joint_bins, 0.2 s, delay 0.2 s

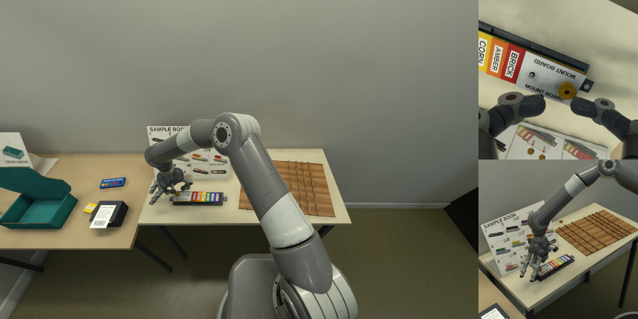R joints -24 61 35 80 154 -61 160, 508 465 75, 2 -1 -100, -32 95 -2, 28, tips 0 -27 158, 30 124 157, 0 24 160, -30 124 157. Torso joints 880. Base. Camera 17 159 896, 65 0 -76, 1 -100 0

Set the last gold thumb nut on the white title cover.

145 120 127 144 123 139 116 47 128 128 128 128 128 128 128 128 128 128 128 128 128 128 128 128
